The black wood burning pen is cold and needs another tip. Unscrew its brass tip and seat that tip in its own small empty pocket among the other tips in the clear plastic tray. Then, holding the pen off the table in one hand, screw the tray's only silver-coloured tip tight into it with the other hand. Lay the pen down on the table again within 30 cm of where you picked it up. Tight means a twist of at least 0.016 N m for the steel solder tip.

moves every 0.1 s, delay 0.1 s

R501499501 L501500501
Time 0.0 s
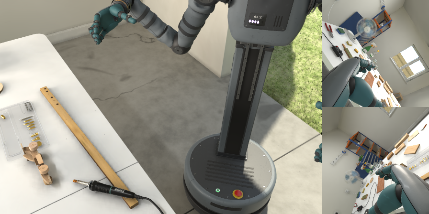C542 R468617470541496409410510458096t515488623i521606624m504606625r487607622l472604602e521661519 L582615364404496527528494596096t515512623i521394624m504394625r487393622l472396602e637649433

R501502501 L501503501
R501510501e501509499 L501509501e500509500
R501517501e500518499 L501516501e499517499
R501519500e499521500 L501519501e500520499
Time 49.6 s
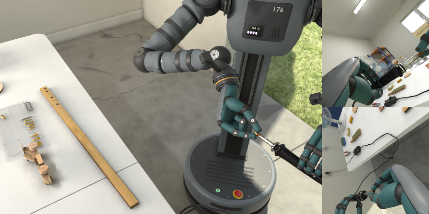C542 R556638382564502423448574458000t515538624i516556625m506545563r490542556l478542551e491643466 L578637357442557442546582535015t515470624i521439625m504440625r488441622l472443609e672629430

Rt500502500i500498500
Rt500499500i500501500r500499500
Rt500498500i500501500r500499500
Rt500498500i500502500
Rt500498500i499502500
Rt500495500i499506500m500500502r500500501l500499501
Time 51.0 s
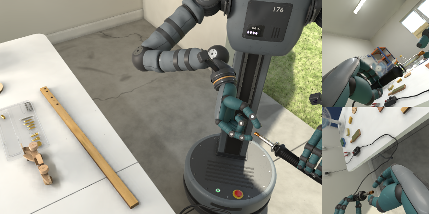C542 R555638384564502423448575458009t515530624i515565625m507543570r490540565l479539558e489643468 L578637357442557442546582535015t515470624i521439625m504440626r488441622l472443609e672629430

R495500506514501483500m500500502r500500501
R499500502527501467500m500500502
R500499501532501461500
R500499501533500460500m499501502
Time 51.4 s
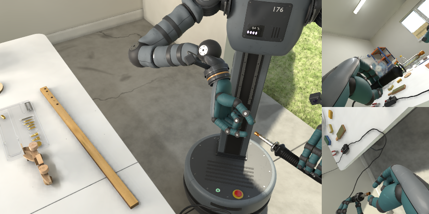C542 R552638386563502423476596483009t515529624i515565625m507543573r490540566l478539559e486640469 L578637357442557442546582535015t515470624i521439625m504440626r488441622l472443609e672629430

R500499502533500460500
R501499502533500459500
R502500502533500459500
R501500502533501459500
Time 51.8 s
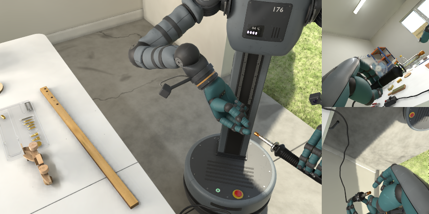C542 R552638386564502423537587532010t515529624i515565625m506544574r490540566l478539559e488642469 L578637357442557442546582535015t515470624i521439625m504440626r488441622l472443609e672629430

R501499502533501460500
R501499502533500460500
R501499502533500459500
R501500502533501459500
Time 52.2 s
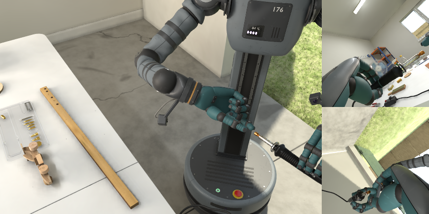C542 R552638386564502423572535560010t515529624i515565625m506544574r490540566l478539559e492647468 L578637357442557442546582535015t515470624i521439625m504440626r488441622l472443609e672629430

R501500502533501460500
R501499501532501460500 Lt502480493
R501499501532501460500
R500499501533501460500e524524516
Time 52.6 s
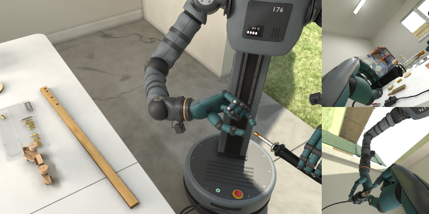C542 R552638386564502423570456557010t515529624i515565625m506544574r490540566l478539559e500657472 L578637357442557442546582535015t515470624i521439625m504440626r488441622l472443609e672629430

R500499502533501460500
R501499502533501460500
R500499501532501460500
R500500501532501460500
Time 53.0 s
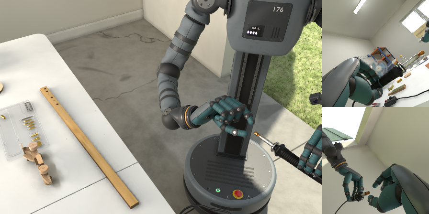C542 R552638386564502423525405518010t515529624i515565625m506544574r490540566l478539559e510667481 L578637357442557442546582535015t515470624i521439625m504440626r488441622l472443609e672629430

R500500501533501460500
R500499501533501460500
R500500501533501460500
R500500501531501463500
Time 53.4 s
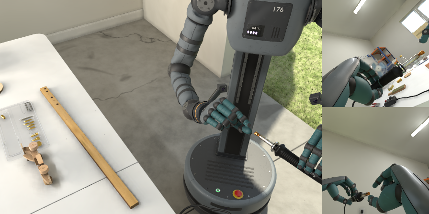C542 R552638386564501423458417463010t515529624i515565625m506544574r490540566l478539559e523674495 L578637357442557442546582535015t515470624i521439625m504440626r488441622l472443609e672629430

R500500501520501478500
R499501501507501493500
hold
hold
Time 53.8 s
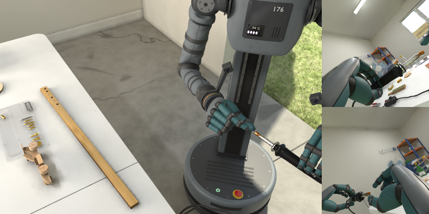C542 R552638387564502423437443447010t515529624i515565625m506544574r490540566l478539559e527675497 L578637357442557442546582535015t515470624i521439625m504440626r488441622l472443609e672629430

R504500496
R508501492499501500500
R508501491
R507500493499500500500
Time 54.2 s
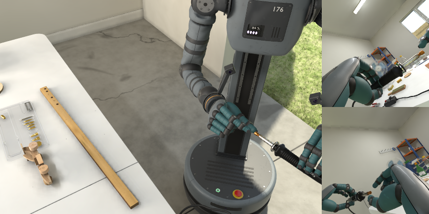C542 R554639384563501423437443447010t515529624i515565625m506544574r490540566l478539559e530675495 L578637357442557442546582535015t515470624i521439625m504440626r488441622l472443609e672629430

R504499497
hold
hold
Rt500502500i500497500 Lt503480493r500502499
Rt500504500i501495500
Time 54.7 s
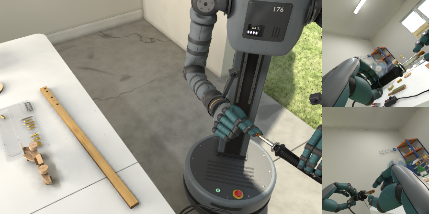C542 R556638382563501423437442448010t515529624i515564625m506544574r490540566l478539559e532675493 L578637357442557442546582535015t515470624i521439625m504440626r488441622l472443609e672629430

Ri501495500
Rt500503500i501494500
Rt500503500i500495500
Rt500503500i500495500
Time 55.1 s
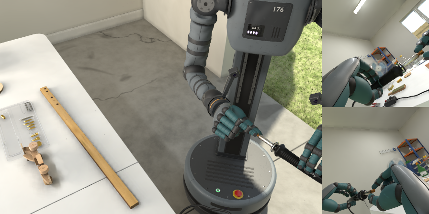C542 R556639382563501423437442448003t515533624i516558626m506544575r490540566l478539559e532675493 L578637357442557442546582535015t515470624i521439625m504440626r487441621l472443609e672629430

Rt500503501i501494500
Rt500503500i501496500
Rt500501500i501496499
Rt501506498i501492497m500500498r500500499l501500499
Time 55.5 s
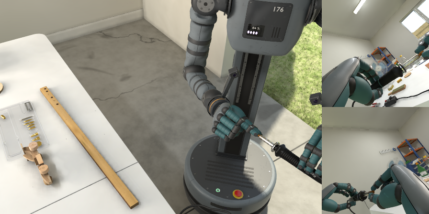C542 R556638382563501423437442448000t515535625i517555627m506544575r490540566l478539559e532675493 L578637357442557442546582535015t515470624i521439625m504440626r487441621l472443609e672629430

Rt501509496i501492496m501500497r500500497l501500497
Rt501511496i501495497
Rt501510497i501496498m500500497r500500497
Rm500500497r500500497l501501497
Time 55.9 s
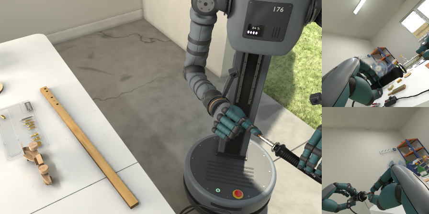C542 R556639382563501423437442448000t515533624i517551625m506544572r490540563l479539557e532675493 L578637357442557442546582535015t515470624i521440625m504440626r487441621l472443609e672629430

Rt501507498i500498498m500500497
Rt501505499i500500499m500500497r500500497
R500500501496500504500i500500499m500500497r500501499l500501499
R499500501492500509500t501507498i500500499m500500499
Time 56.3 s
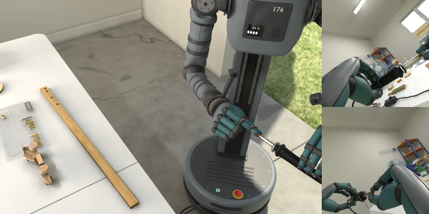C542 R556638382563500423437442448000t515533625i517551625m506544568r490540560l479540554e531675493 L578637357442557442546582535015t514470624i521440625m504439626r487441621l472443609e672629430

R499500501488500514500i500500499
R500500501485500519500
R500499501480500525500
R499499501476500529500
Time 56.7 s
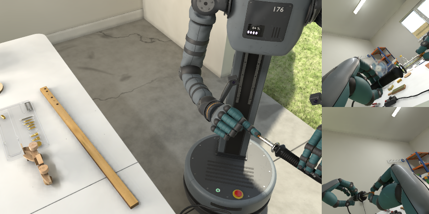C542 R556639382563501423451423460000t515533624i517552626m506544567r490541560l479541554e527674491 L578637357442557442546582535016t514470624i521440625m504439626r487441621l472443609e672629430

R499500501475500530500e484493480
R500500502476500530500m500500501l500499501
R500500502476499530500
R500499501475499530500
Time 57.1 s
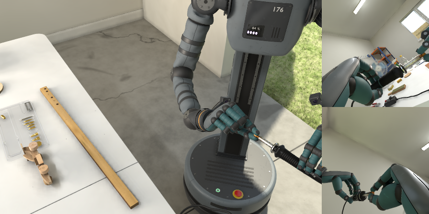C542 R556639382563501422499400498000t515533624i517552626m506544568r490541560l479540554e517670481 L578637357442557442546582535016t514470624i521440625m504440626r487441621l472443609e672629430

R500499501475500530500
R500499501475500530500
R500499501476499530500
R500500501476499530500
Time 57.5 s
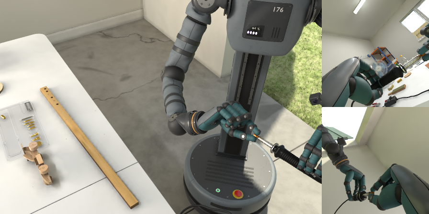C542 R556639382563500422543416534000t515533624i517552626m506544568r490541560l479540555e509663472 L578637357442557442546582535015t515470624i521439625m504440626r487441621l472443609e672629430

R500500501475500530500
R500499502475500531500
R500499502476500531500
R500499501476500530500
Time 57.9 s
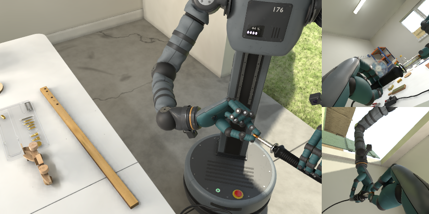C542 R556639382563500422570456557000t515533624i517552626m506544568r490541560l479540555e503657468 L578637357442557442546582535015t515470624i521439625m504440626r487441621l472443609e672629430

R500499501476500530500
R500499501476499530500e490485493
R500499501475499530500
R500499501475500530500 Lr500501500
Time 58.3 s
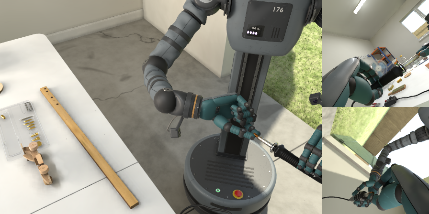C542 R556639382563500423575522562000t515533624i517552626m506544568r490541560l479540555e496649465 L578637357442557442546582535015t515470624i521439625m504440626r487441621l472443609e672629430

R500499501476500530500
R500499501476500530500t502508498i500499499m500500499
R500500501475500530500t502510497i500498498r500501499l500501499
R500500501475500530500i500497498m500500498
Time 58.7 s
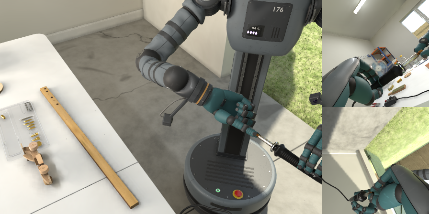C542 R556639382563500422557568547000t516533624i517552626m506544568r490541560l479540555e492644465 L578637357442557442546582535015t515470624i521439626m504440626r487441621l472443609e672629430

R500499501476500530500t501511497i501497498m500500497r500501498l500501498
R500499501476500530500i501496498r499501498l500501498
R500500501475500530500i501496498m500501497r499501498
R500499500475500530500t500510497i500496498r500501498l500501498
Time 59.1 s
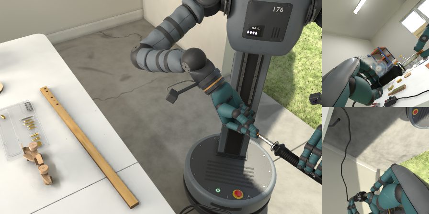C542 R556639382563501423517598514000t516534624i517552626m506544565r490542558l478541553e488639465 L578637357442557442546582535015t515470624i521439625m504440626r487441621l472443609e672629430

R500499500475500530500
R500499501476500530500
R500499501479501526500
R500499501482501521500
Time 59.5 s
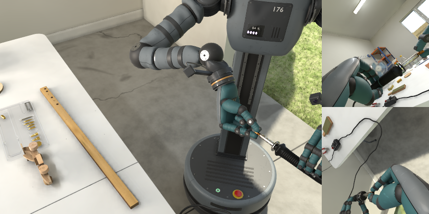C542 R556639382564501423471593477000t516534624i517552626m506545563r490543556l478542551e488639465 L578637357442557442546582535015t515470624i521439625m504439626r487441621l472443609e672629430

R500500501487500516500
R499500500491500511500t500508497i500498498
R499499500495500506500t500506498i500499499m500500501r500500501l501499501
R500499501t499505499i500500499m500499503r500499502l501499502
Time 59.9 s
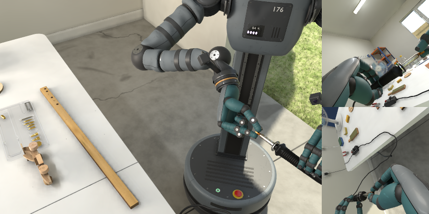C542 R556639382563501423448575458000t516534624i517552626m506545563r490543556l478542551e489641466 L578637357442557442546582535015t515470624i521439625m504439626r487441622l472443609e672629430

Rt500506498i500500499r500499503l501499503
Ri500500499m500499503
Rt500505499
Rt500501500m500500499r500500499l500500499
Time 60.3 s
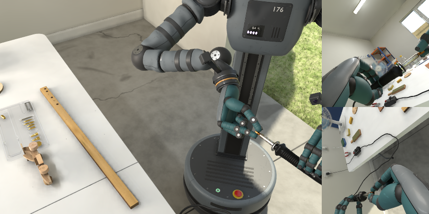C542 R556639382563501423448574458000t516534624i517552626m506544567r490542559l479541554e489641466 L578637357442557442546582535015t515470624i521439625m504439626r487441622l472443609e672629430

Rt500499500i500501500
Rt500499500i500502501
R500500501t500499500i499503501
Rt500498500i499504501
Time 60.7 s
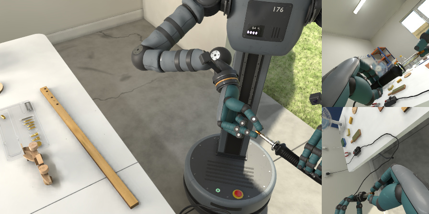C542 R556639382563501423448574458002t516531625i517552626m506544565r490542558l478541553e489641466 L578637357442557442546582535015t515470624i521439625m504439626r487441622l472443609e672629430

Rt500495500i499508501m500500501r500500501l500500501
Rt500492500i498519500m500500505r500499504
Rt500496500i498515500m500500506l500499502
Rt499500500i499506498m500500506r500499505l501498503
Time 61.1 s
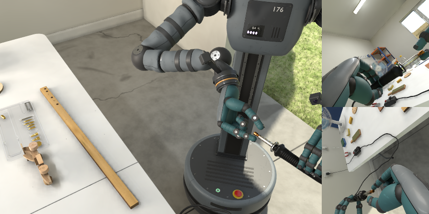C542 R556639382563501423448575458013t516526625i515563627m506544568r490541561l478541554e489641466 L578637357442557442546582535015t515470624i521439625m504439626r487441621l472443609e672629430

Rt499503500m500499503r500499504l501498503
Rt500504500m500500502r500500502l501499503
R499499502i500498500m500500502r500500502l500500502
R497499505i500499500l500500502
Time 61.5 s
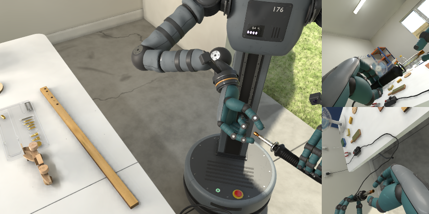C542 R556639382563501423448575458011t515529625i515565626m507543573r491540565l479539558e489641466 L578637357442557442546582535015t515470624i521439625m504439626r487441621l472443609e672629430

R494500509
R492500511l500500501
R492500510502500497500
R495500506514500483500
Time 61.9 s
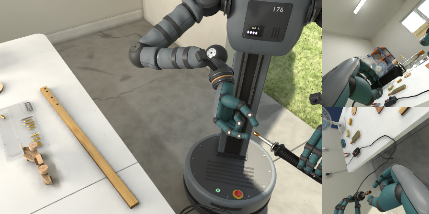C542 R553639386563501423449576459010t515529625i515565626m507543574r491540566l479539559e486640470 L578637357442557442546582535015t515470624i521439625m504439626r487441621l472443609e672629430

R498500503526500468500
R500499501532500461500l500500501
R501499501533500459500 Lt502481494m500506497
R501499502533500459500
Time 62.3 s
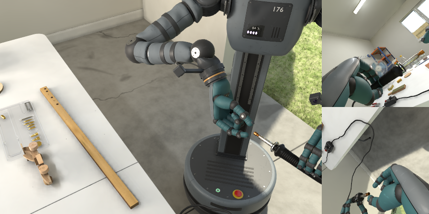C542 R552639386563501422500600500010t515529625i515565626m507543574r491540566l479539560e484637470 L578637357442557442546582535015t515470624i521439625m504439626r487441621l472443609e672629430

R501500502533500459500
R501499502533500459500
R501499502533500459500
R502499502533499459500
